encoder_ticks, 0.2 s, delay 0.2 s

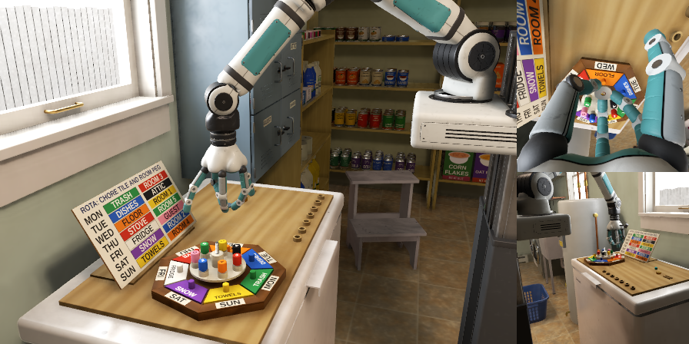R joints -31 50 89 0 42 -112, 570 302 146, -1 -1 -100, -80 61 0, 23, tips 0 -17 146, 89 -29 145, 12 16 146, -12 16 146, -89 -29 145. Torso joints 861. Base. Camera 162 1226 568, 31 -89 -32, -94 -33 -1
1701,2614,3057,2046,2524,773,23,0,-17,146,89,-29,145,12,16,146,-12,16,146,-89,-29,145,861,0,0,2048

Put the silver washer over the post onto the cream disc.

1607,2664,2955,2046,2574,526,8,0,-7,141,89,-29,145,6,10,142,-6,10,142,-89,-29,145,861,0,0,2048
